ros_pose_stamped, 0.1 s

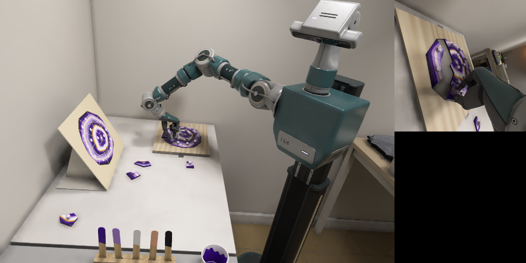R 168 -599 847, -1 31 -95, -100 -1 1, 1, tips 15 36 124, 16 58 125, 6 45 63, -10 42 56, -22 41 51. Base. Camera 805 391 1512, -55 -69 -47, -81 58 10
pose: {position: {x: 0.1677, y: -0.5995, z: 0.8465}, orientation: {x: -0.702, y: 0.694, z: 0.114, w: 0.109}}
gripper: {position: 0.0009}
thumb: {thumb_x: 0.0153, thumb_y: 0.0355, thumb_z: 0.1239}
index: {index_x: 0.0164, index_y: 0.0579, index_z: 0.1251}
middle: {middle_x: 0.0064, middle_y: 0.0450, middle_z: 0.0633}
ring: {ring_x: -0.0104, ring_y: 0.0420, ring_z: 0.0560}
little: {little_x: -0.0217, little_y: 0.0410, little_z: 0.0513}
base: {forward: 0.0000, left: 0.0000, turn_left: 0.000}

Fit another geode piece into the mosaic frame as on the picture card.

pose: {position: {x: 0.1675, y: -0.6006, z: 0.8418}, orientation: {x: -0.696, y: 0.700, z: 0.113, w: 0.110}}
gripper: {position: 0.0000}
thumb: {thumb_x: 0.0160, thumb_y: 0.0468, thumb_z: 0.1204}
index: {index_x: 0.0179, index_y: 0.0471, index_z: 0.1212}
middle: {middle_x: 0.0063, middle_y: 0.0450, middle_z: 0.0633}
ring: {ring_x: -0.0106, ring_y: 0.0423, ring_z: 0.0556}
little: {little_x: -0.0212, little_y: 0.0409, little_z: 0.0513}
base: {forward: -0.0001, left: -0.0001, turn_left: 0.000}
